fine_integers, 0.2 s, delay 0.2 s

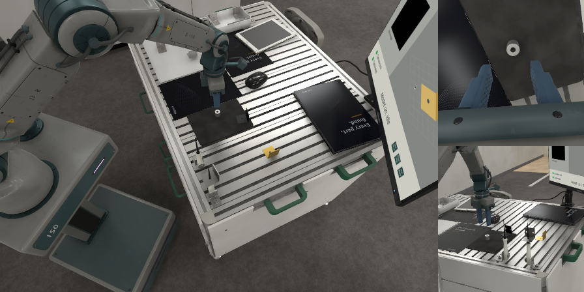R 401 504 92, 0 -1 -100, 50 -87 1, 45. Camera 633 -35 723, -20 48 -85, 94 35 -2
40053,50401,9176,30284,8042,-11,4473

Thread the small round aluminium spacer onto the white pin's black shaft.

40115,50319,8427,30302,8030,5,4473
